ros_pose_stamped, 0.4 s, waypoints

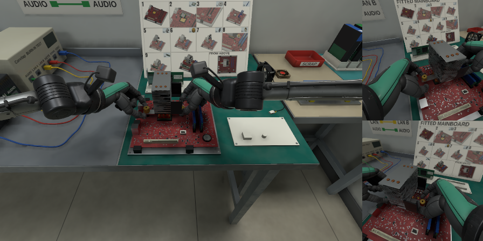R 577 -13 61, 8 58 -81, 100 0 9, 11, tips 12 28 124, 15 65 125, 6 43 74, -10 41 66, -21 39 59. L 566 97 58, 7 -57 -82, -100 -1 -9, 13, tips 15 -30 124, 14 -73 126, 6 -43 74, -10 -40 66, -21 -39 59. Base. Camera 189 -2 403, 70 -2 -72, -2 -100 1
right_pose: {position: {x: 0.5767, y: -0.0127, z: 0.0612}, orientation: {x: -0.664, y: -0.682, z: -0.245, w: 0.182}}
right_gripper: {position: 0.0114}
right_thumb: {thumb_x: 0.0118, thumb_y: 0.0276, thumb_z: 0.1242}
right_index: {index_x: 0.0151, index_y: 0.0649, index_z: 0.1254}
right_middle: {middle_x: 0.0061, middle_y: 0.0431, middle_z: 0.0737}
right_ring: {ring_x: -0.0098, ring_y: 0.0407, ring_z: 0.0662}
right_little: {little_x: -0.0211, little_y: 0.0390, little_z: 0.0592}
left_pose: {position: {x: 0.5663, y: 0.0966, z: 0.0578}, orientation: {x: 0.667, y: -0.682, z: 0.239, w: 0.180}}
left_gripper: {position: 0.0133}
left_thumb: {thumb_x: 0.0149, thumb_y: -0.0297, thumb_z: 0.1240}
left_index: {index_x: 0.0138, index_y: -0.0725, index_z: 0.1264}
left_middle: {middle_x: 0.0063, middle_y: -0.0434, middle_z: 0.0743}
left_ring: {ring_x: -0.0096, ring_y: -0.0401, ring_z: 0.0659}
left_little: {little_x: -0.0214, little_y: -0.0391, little_z: 0.0593}
base: {forward: 0.0000, left: 0.0000, turn_left: 0.000}

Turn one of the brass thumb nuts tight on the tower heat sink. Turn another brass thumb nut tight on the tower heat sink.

right_pose: {position: {x: 0.5842, y: -0.0349, z: 0.0592}, orientation: {x: -0.669, y: -0.678, z: -0.247, w: 0.176}}
right_gripper: {position: 0.0102}
right_thumb: {thumb_x: 0.0157, thumb_y: 0.0292, thumb_z: 0.1247}
right_index: {index_x: 0.0153, index_y: 0.0642, index_z: 0.1249}
right_middle: {middle_x: 0.0067, middle_y: 0.0434, middle_z: 0.0724}
right_ring: {ring_x: -0.0098, ring_y: 0.0407, ring_z: 0.0649}
right_little: {little_x: -0.0212, little_y: 0.0391, little_z: 0.0587}
left_pose: {position: {x: 0.5943, y: 0.1000, z: 0.0558}, orientation: {x: 0.661, y: -0.689, z: 0.234, w: 0.183}}
left_gripper: {position: 0.0097}
left_thumb: {thumb_x: 0.0150, thumb_y: -0.0290, thumb_z: 0.1242}
left_index: {index_x: 0.0149, index_y: -0.0632, index_z: 0.1246}
left_middle: {middle_x: 0.0058, middle_y: -0.0435, middle_z: 0.0724}
left_ring: {ring_x: -0.0097, ring_y: -0.0407, ring_z: 0.0654}
left_little: {little_x: -0.0212, little_y: -0.0391, little_z: 0.0593}
base: {forward: 0.0001, left: 0.0001, turn_left: 0.000}
